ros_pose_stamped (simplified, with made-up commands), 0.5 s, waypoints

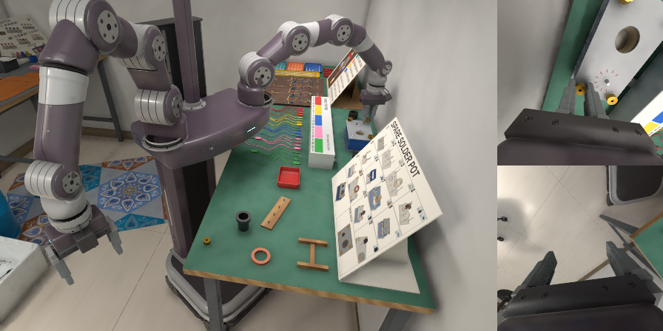R 239 -499 940, 0 0 -100, 0 100 0, 94. L 291 653 883, -1 0 -100, -68 -73 1, 20. Base. Camera 756 -555 1482, -57 58 -58, 71 70 0
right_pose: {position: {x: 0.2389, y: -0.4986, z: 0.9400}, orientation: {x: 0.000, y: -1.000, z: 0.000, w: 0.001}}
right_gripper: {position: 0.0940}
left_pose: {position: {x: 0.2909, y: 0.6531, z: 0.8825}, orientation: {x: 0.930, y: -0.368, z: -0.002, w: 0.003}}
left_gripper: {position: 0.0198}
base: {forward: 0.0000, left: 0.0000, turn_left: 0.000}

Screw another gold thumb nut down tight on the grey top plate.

right_pose: {position: {x: 0.2388, y: -0.4987, z: 0.9400}, orientation: {x: 0.000, y: -1.000, z: -0.001, w: 0.001}}
left_pose: {position: {x: 0.2909, y: 0.6523, z: 0.8777}, orientation: {x: 0.782, y: -0.623, z: -0.002, w: 0.004}}
left_gripper: {position: 0.0000}
